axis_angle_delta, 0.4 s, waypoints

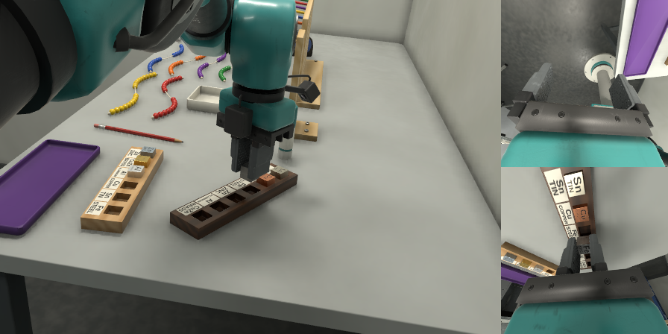R 800 -77 61, -1 0 -100, -19 -98 0, 19. L 644 391 202, 0 0 -100, 0 -100 0, 94. Camera 218 -356 384, 80 39 -45, 47 -88 8

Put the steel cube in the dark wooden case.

right position: 0.5 -0.3 -0.9; rotation: 0.09 0.07 -0.99 0.6; gripper: 0.0
left position: 0.0 0.0 0.0
